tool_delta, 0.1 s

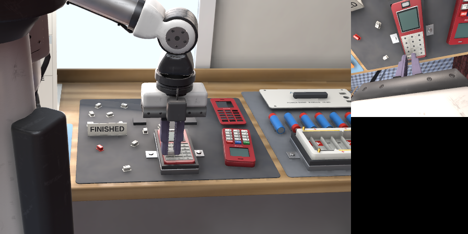R 19 507 854, 0 100 1, 99 0 14, 12. Base. Camera 554, 2 46 89, 100 -5 0

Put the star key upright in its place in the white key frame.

R500500507500500499497
